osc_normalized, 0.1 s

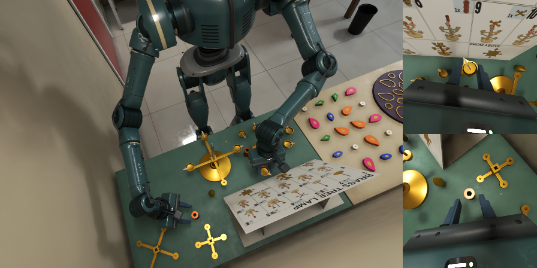R 558 -350 70, 22 50 -84, 91 -41 0, 41. L 532 -33 129, 27 -4 -96, -16 -99 0, 32. Base. Camera 691 -263 913, -45 8 -89, 36 93 -9

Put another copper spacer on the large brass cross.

[0.000, 0.000, 0.000, 0.000, 0.000, 0.000, 0.25, -0.021, -0.118, 0.014, -0.006, 0.000, -0.115, 1.00, 0.000, 0.000, 0.000]
